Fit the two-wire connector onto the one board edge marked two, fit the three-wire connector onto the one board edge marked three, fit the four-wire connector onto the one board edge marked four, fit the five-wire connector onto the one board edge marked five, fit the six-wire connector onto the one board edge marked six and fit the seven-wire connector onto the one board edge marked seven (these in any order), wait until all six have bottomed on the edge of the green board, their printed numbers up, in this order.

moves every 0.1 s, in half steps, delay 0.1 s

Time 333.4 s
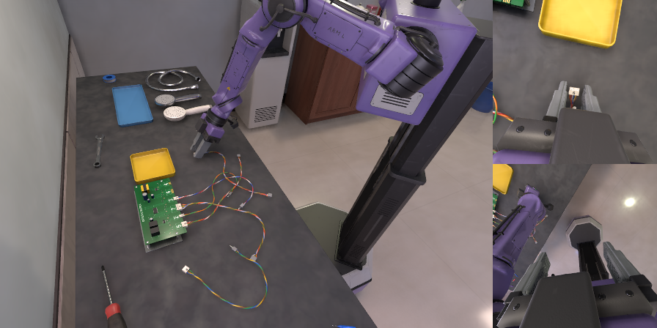C542 R526546461500600500536500593094e589496516 L471652423455587479458500591028e526529410

hold
hold
L500500500500500500472
hold
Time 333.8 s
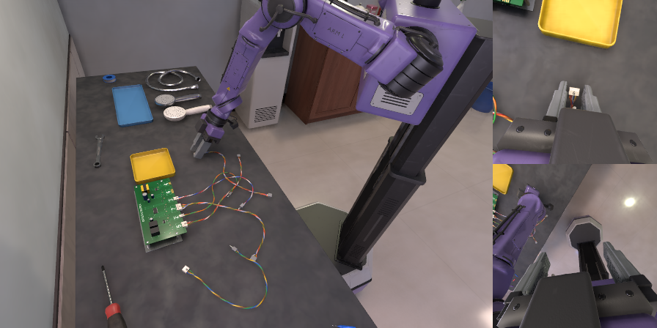C542 R526546461500600500536500593094e589496516 L471652423455587479458500591026e526530411

hold
hold
L500494500
L502484501
L504466500
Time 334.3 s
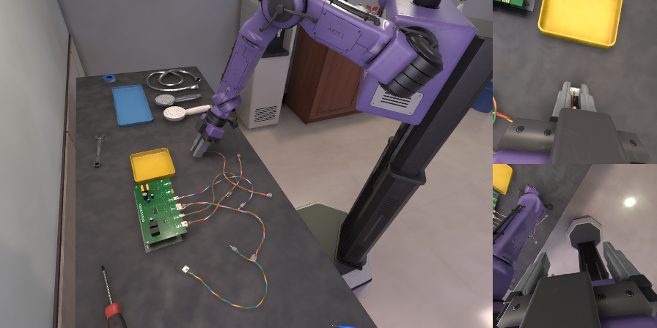C542 R526546461500600500536500593094e589496516 L471651423455587479458500591017e526530410

L505446498e515452491
L503438479e516444479
L497444444e514444465
L491462410
